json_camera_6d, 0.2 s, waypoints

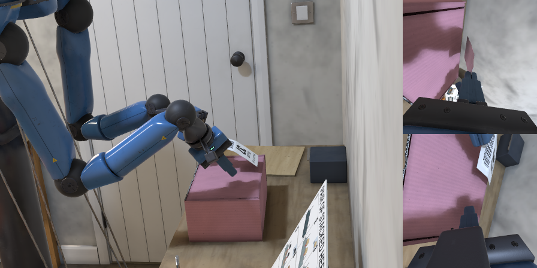R 76 94 1578, 56 62 54, 73 -68 3, 0. L 52 18 1680, 80 44 -41, 29 -88 -38, 0. Base. Camera 801, -10 -94 -34
{"right": {"position": [0.076, 0.094, 1.578], "rotation": [-0.387, -0.383, 0.839, 0.731, -0.682, 0.026], "gripper": 0.000}, "left": {"position": [0.052, 0.018, 1.680], "rotation": [0.528, -0.185, 0.829, 0.287, -0.880, -0.379], "gripper": 0.000}, "base": [0.000, 0.000, 0.000]}

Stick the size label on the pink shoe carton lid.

{"right": {"position": [0.076, 0.094, 1.578], "rotation": [-0.387, -0.383, 0.839, 0.731, -0.682, 0.026], "gripper": 0.000}, "left": {"position": [0.028, 0.032, 1.654], "rotation": [0.532, -0.182, 0.827, 0.287, -0.880, -0.379], "gripper": 0.000}, "base": [0.000, 0.000, 0.000]}
